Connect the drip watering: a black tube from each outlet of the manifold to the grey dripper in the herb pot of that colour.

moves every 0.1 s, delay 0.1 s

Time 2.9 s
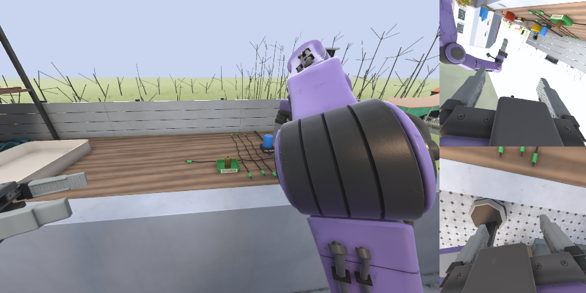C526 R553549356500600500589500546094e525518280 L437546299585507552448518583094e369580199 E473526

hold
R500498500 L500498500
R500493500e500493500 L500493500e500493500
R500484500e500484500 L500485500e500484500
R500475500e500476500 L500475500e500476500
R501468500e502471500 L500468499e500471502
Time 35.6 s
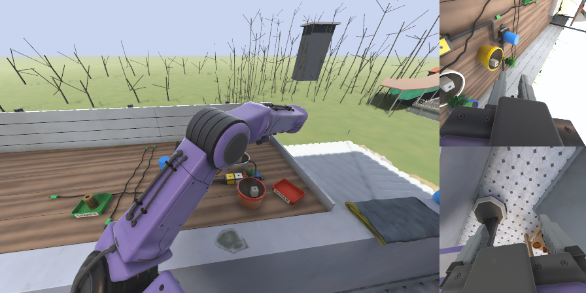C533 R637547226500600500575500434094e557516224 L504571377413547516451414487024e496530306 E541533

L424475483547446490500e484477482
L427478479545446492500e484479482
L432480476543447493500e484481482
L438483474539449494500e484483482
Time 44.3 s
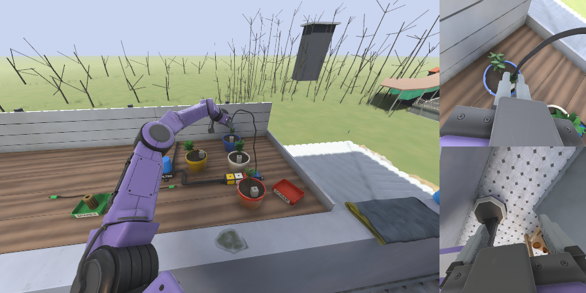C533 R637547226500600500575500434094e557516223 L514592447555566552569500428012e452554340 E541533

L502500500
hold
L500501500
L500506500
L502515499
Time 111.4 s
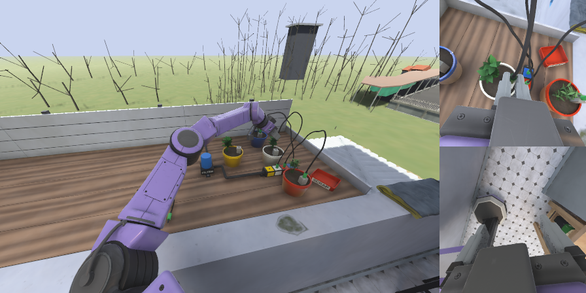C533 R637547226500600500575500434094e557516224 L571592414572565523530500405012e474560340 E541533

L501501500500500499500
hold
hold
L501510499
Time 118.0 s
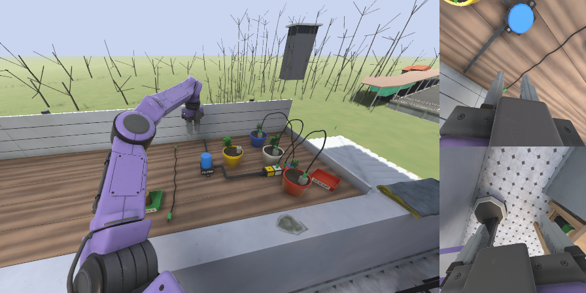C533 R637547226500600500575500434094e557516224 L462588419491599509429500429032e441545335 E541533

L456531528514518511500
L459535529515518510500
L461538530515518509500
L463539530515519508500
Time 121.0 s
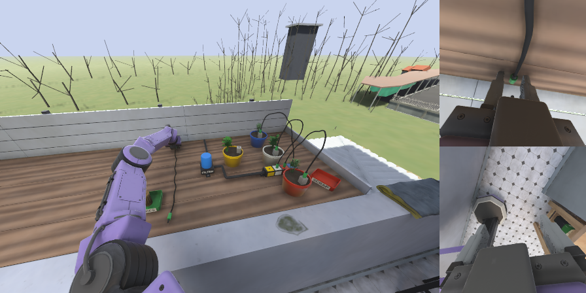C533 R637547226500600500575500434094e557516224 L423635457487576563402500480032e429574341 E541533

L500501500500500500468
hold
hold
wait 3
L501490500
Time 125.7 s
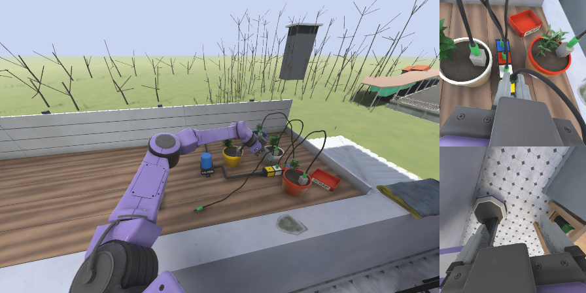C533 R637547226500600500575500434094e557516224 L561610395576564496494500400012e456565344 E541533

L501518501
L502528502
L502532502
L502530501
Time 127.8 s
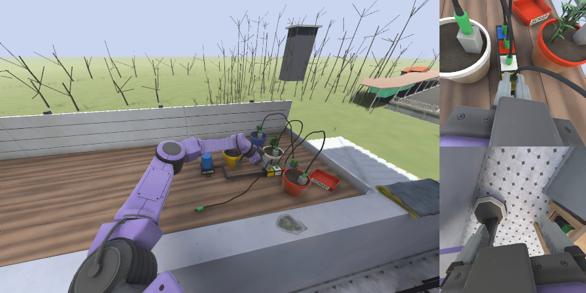C533 R637547227500600501575500434094e557516226 L563625398577564497495502400012e459573347 E541533

L499523501499501506500
L499522501
L499517501499501505500
L500510501498501504500
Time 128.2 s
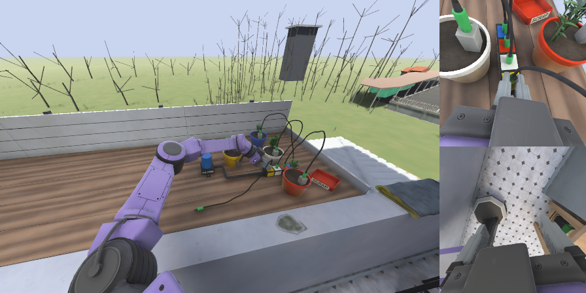C533 R637547227500600500575500434094e557516225 L563626398577564497495502400012e459573347 E541533

L500504500498501503500
L500499500499500502500
L500498500499500501500
L500497500
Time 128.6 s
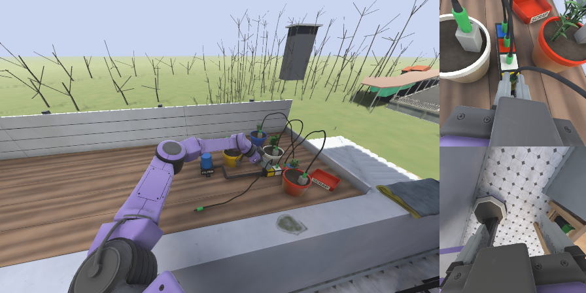C533 R637547226500600500575500434094e557516224 L562625396576565496494500400012e458572346 E541533

hold
hold
hold
L500499500
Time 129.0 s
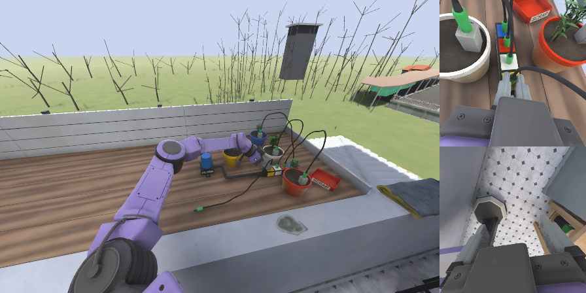C533 R637547226500600500575500434094e557516223 L562625396576565495494500400012e458572345 E541533

L498499500500500500512
L489497501
L478496500500500500511
L465495497501499504500
L457494492501498510500
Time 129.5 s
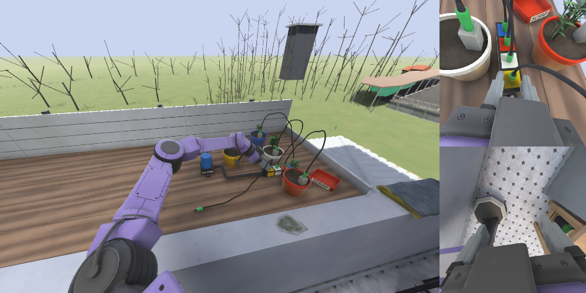C533 R637547226500600500575500434094e556516224 L558624396576565495494500400032e453571345 E541533

L457495486501496516500e471468491
L461497480500495521500
L466499477500494524500
L467500476500494526500
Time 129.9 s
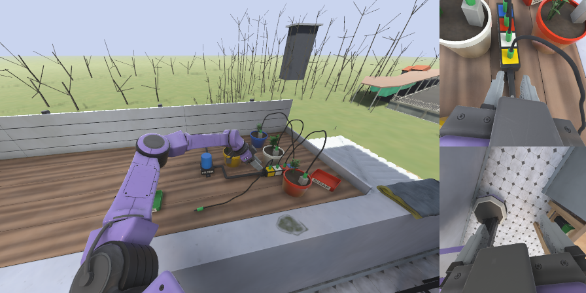C533 R637547226500600500575500434094e557516224 L547623393567574498498500400032e446564343 E541533

L467501476500494527500
L466501476499494527500
L465501476499494527500
L465500476498494526500
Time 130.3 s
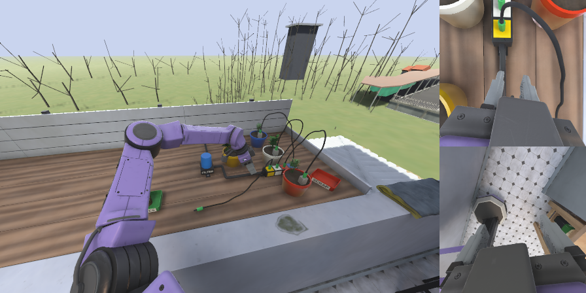C533 R637547226500600500575500434094e557516224 L537623385545589502504500400032e445552339 E541533

L465500475498494526500
L466500475498494526500
L465500474497494527500
L465500474497494527500
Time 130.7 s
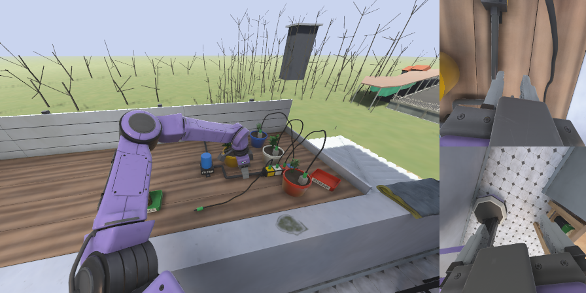C533 R637547226500600500575500434094e557516224 L526623378519598502511500401032e447544335 E541533

L465500474496494527500
L466500474496494526500
L466499473495494526500
L466498473495494526500
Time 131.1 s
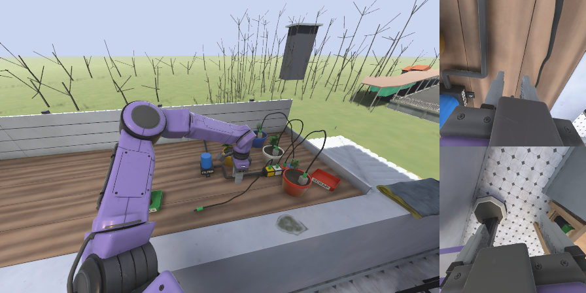C533 R637547226500600500575500434094e557516224 L516623369491600499517500401032e453537331 E541533

L466498473495494526500
L467497473494494526500
L467497472494493526500
L467497472493493525500
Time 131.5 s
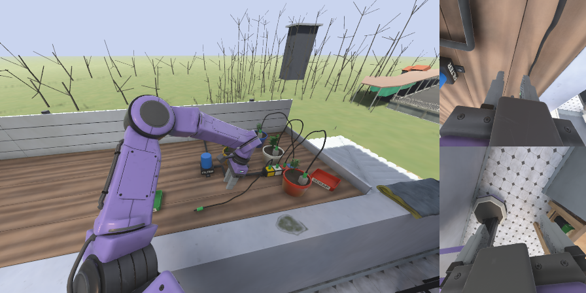C533 R637547226500600500575500434094e557516224 L504622360462592491524500403032e462532327 E541533

L468497472493494525500
L468498473493494523500
L472502475494495520500
L476506479495496516500
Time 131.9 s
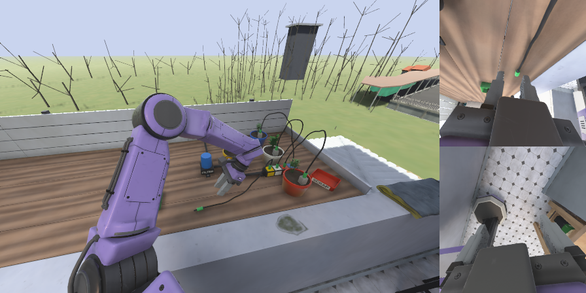C533 R637547226500600500575500434094e557516224 L495621352443580482530500405032e467531325 E541533

L484506486
hold
hold
hold
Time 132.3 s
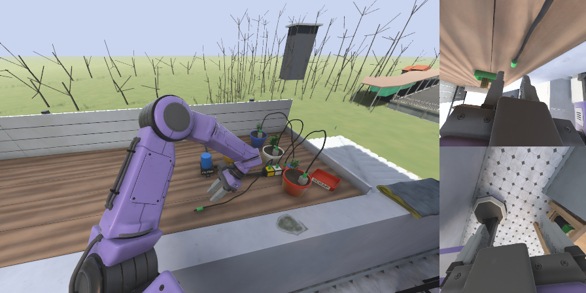C533 R637547226500600500575500434094e557516224 L489623347433571477533500406032e470532325 E541533

hold
L495505497
L488510495
L479517492500499500500e489501504
L474522490
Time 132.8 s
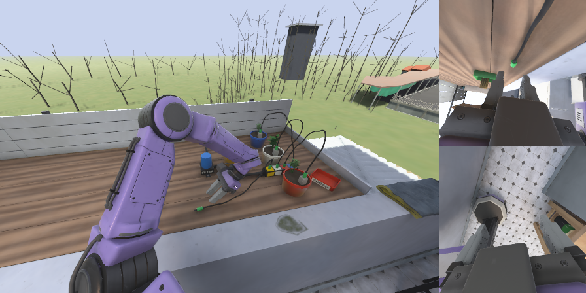C533 R637547226500600500575500434094e557516224 L488624346433571477533500406032e469532325 E541533

L475524490
L479523492499499500500
L486520494
L491516497
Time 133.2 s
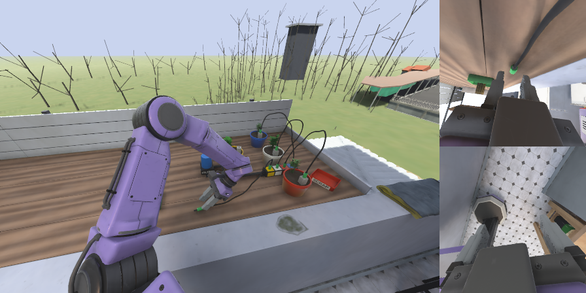C533 R637547226500600500575500434094e557516224 L480631343433571476534500406032e465533327 E541533

L496511498
hold
hold
hold
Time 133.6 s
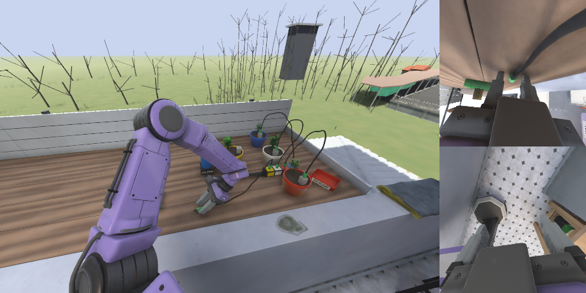C533 R637547226500600500575500434094e557516224 L478635342433570475535500406032e465535329 E541533

L500501500500500500468
hold
hold
hold
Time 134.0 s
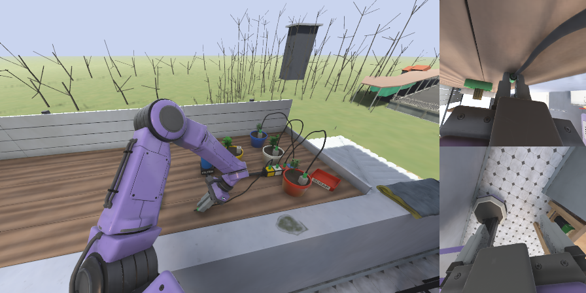C533 R637547226500600500575500434094e557516224 L478635343433570475535500406012e465535329 E541533

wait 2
L504490502500500499500
L509480505499501498500
L515469509498506495500
L518466510495511493500
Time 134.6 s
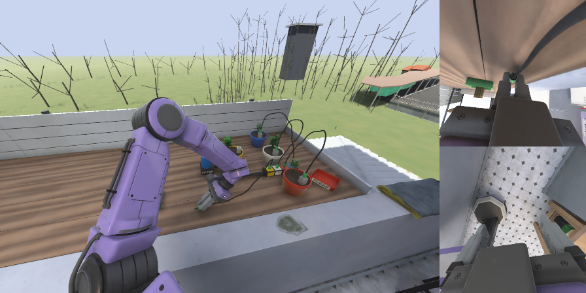C533 R637547226500600500575500434094e557516223 L479632343434571475534499406012e464534328 E541533

L520467510493516490500
L519471510491519489500
L518474510489521489500
L517476510488521490500
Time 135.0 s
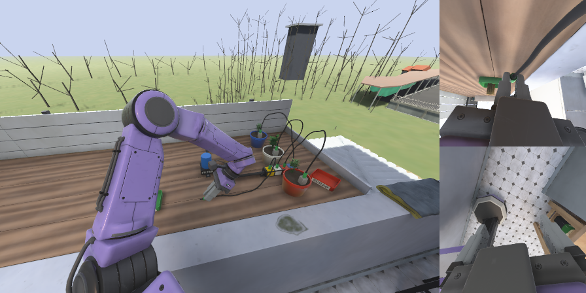C533 R637547226500600500575500434094e557516224 L485622347438576480518489402012e462529324 E541533

L517477509488522491500
L517477508488522492500
L516477508488522493500
L515477508488522493500
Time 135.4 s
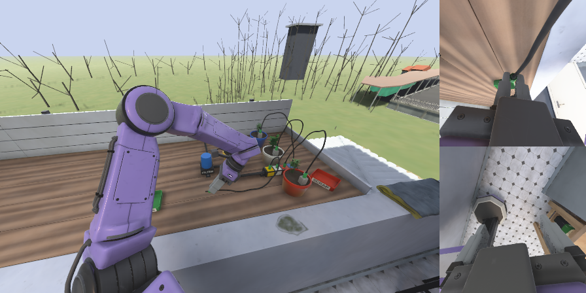C533 R637547226500600500575500434094e557516224 L491615349442580485492476403012e461527322 E541533

L515478508488522494500
L515478508488523495500
L515478508488523496500
L515478508488524497500
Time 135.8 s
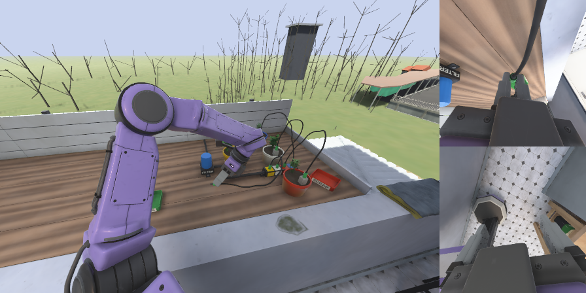C533 R637547226500600500575500434094e557516224 L495608352444582488468465412012e462526320 E541533

L514478508489523498500
L513479508489524498500
L513479508489524499500
L513480508489524499500
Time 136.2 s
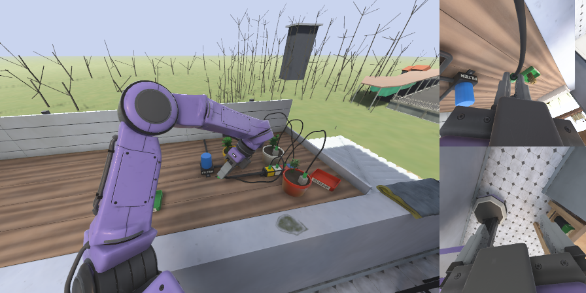C533 R637547226500600500575500434094e557516224 L500600355443582493443455431012e465524318 E541533

L513481509489524500500
L512483510490524500500
L511486512490524500500
L511488512490524501500
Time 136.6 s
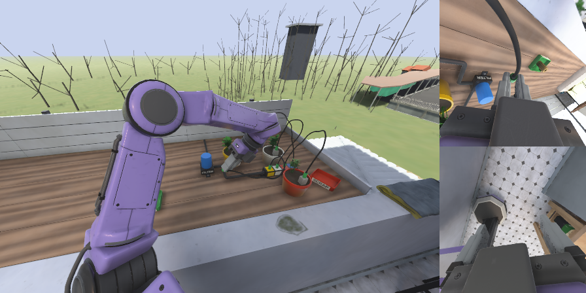C533 R637547226500600500575500434094e557516224 L504594358442582498428448454012e469523316 E541533

L510490514490525501500
L509491514491525501500
L508493515491525501500
L508495516492525502500
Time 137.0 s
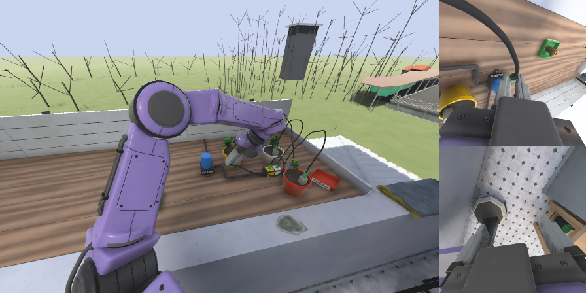C533 R637547226500600500575500434094e557516224 L507591363442581505420444480012e471524315 E541533

L507497517491525502500
L507499518491525502500
L507499519492525502500
L507500519492525502500
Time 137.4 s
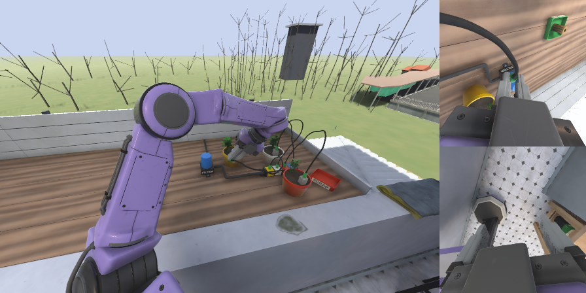C533 R637547226500600500575500434094e557516224 L509591367443581512419442505012e473524316 E541533

L507500519492525502500
L507500519492525503500
L507500518492524503500
L507500518492524503500
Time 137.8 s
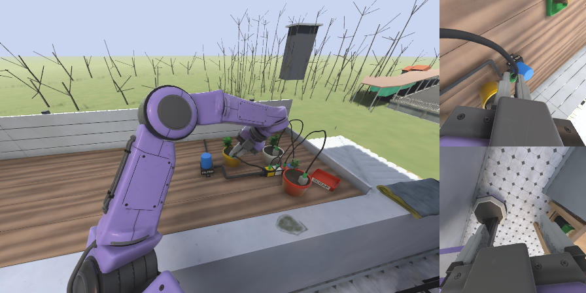C533 R637547226500600500575500434094e557516224 L511591373445581520425441531012e474526317 E541533

L507500519492525503500
L507500519492525503500
L507500519492525503500
L507500518492525504500e501502502
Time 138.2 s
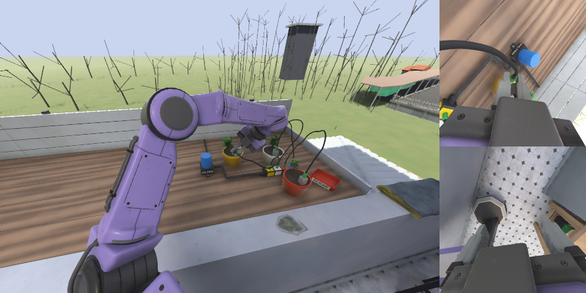C533 R637547226500600500575500434094e557516224 L514591379448581527439443555012e474527318 E541533

L507500518492525504500
L508500518492525505500
L508500518492524505500
L508500518492524505500
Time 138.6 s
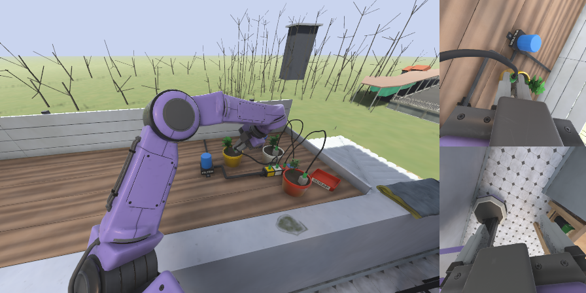C533 R637547226500600500575500434094e557516224 L516591386453582534462447576012e475529320 E541533

L507500518492524505500
L507500518492524505500
L507500518492524506500
L507499518492524507500
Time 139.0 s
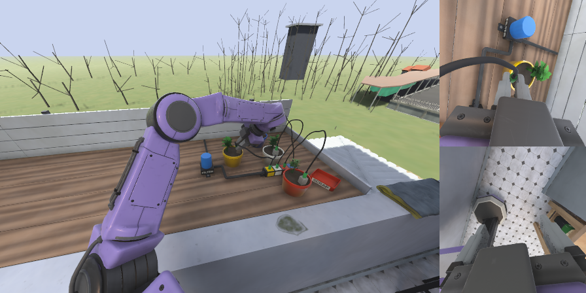C533 R637547226500600500575500434094e557516224 L518591391457582538484452586012e475530321 E541533

L508499519492524508500
L508500519492524508500
L508500519493524508500
L507500519493524509500
